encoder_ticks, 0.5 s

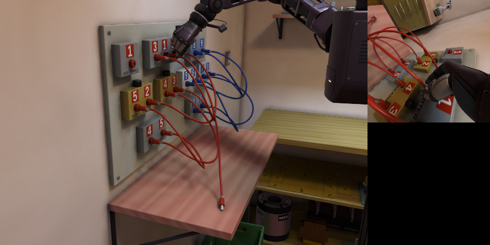R joints -46 136 45 99 109 -36 -41, 573 -182 416, 48 -31 -82, 30 94 -18, 8, tips 13 25 104, 14 53 105, 6 37 54, -9 36 47, -18 35 43. Torso joints 876. Base. Camera 298 962 547, 21 -93 -30, -98 -22 0
1527,3599,2557,3173,3286,1635,1578,8,13,25,104,14,53,105,6,37,54,-9,36,47,-18,35,43,876,0,0,2048

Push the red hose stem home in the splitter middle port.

1527,3597,2558,3174,3287,1634,1575,1,12,29,104,13,48,105,5,36,62,-9,33,56,-18,33,50,876,0,0,2048
